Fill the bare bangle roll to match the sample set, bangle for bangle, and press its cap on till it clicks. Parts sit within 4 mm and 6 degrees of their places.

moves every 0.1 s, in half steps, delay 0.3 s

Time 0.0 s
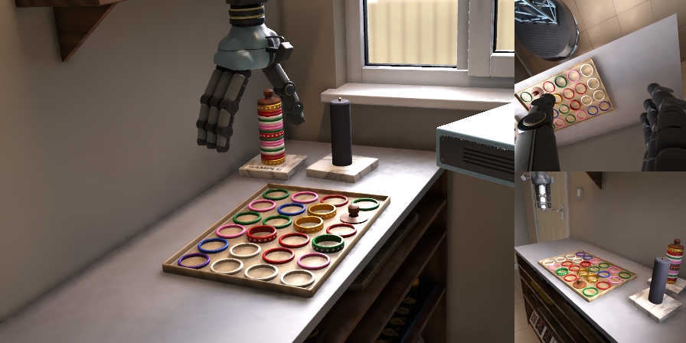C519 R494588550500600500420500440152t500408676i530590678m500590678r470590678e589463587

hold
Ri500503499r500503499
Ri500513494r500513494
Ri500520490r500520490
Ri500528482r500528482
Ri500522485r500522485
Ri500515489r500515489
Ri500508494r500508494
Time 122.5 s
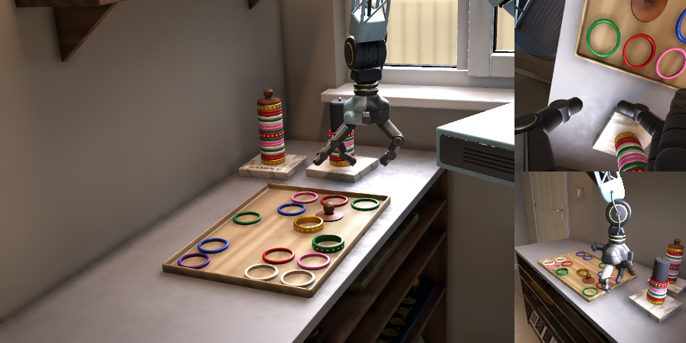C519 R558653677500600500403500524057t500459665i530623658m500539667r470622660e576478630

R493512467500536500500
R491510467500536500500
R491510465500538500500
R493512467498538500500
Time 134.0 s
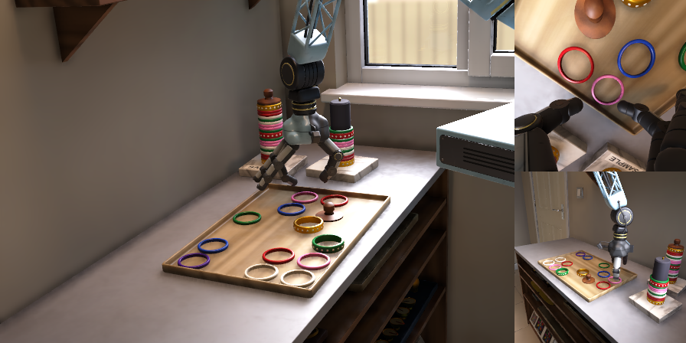C519 R520661670501600501402501481056t500459665i530624657m500539667r470624658e556492622

hold
R500500502500500500500
hold
hold
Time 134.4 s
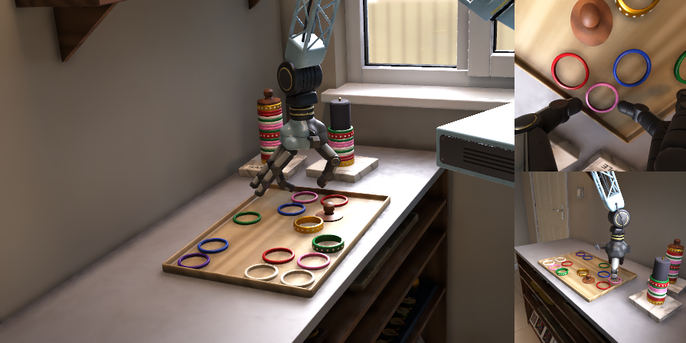C519 R518662667500600500402500478057t500459665i530624657m500539667r470624658e555492622

hold
R496506496
R491514493
R492520495500500502500
R498522498
R502520500500500502500
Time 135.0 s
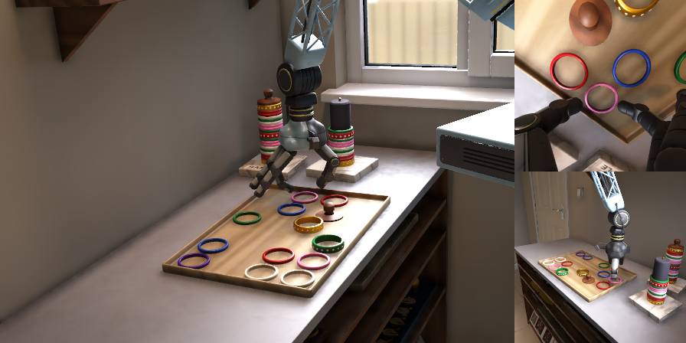C519 R518663667500600500402500478057t500459665i530624657m500539667r470624658e555493622

R500516500
R500508500
hold
hold
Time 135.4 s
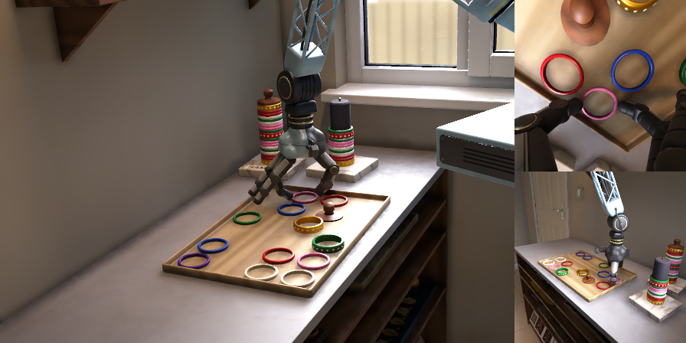C519 R517668667499600500402499478057t500459664i530624657m500539667r470624658e553496625

Rt500500499m500496495
Rt500502499m500497499
Rt500505498i500496504m500494499r500498502
Ri500494505r500496503
Rt500505498i500493506m500494499r500495504
Ri500493505m500493498r500495504
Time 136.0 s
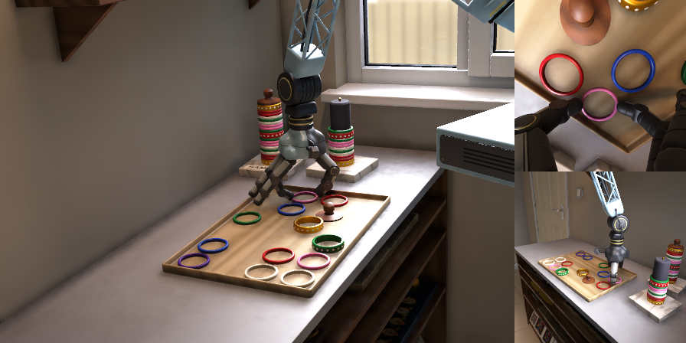C519 R517668667499600500402499478054t500460663i530624657m500537665r470624658e553496625

Rt500505499i500492506m500492498r500492506
R500500500t500506499i500492506m500491498r500492506
R500498500t500507498i500492505m500490497r500492506
Ri500492505r500492505
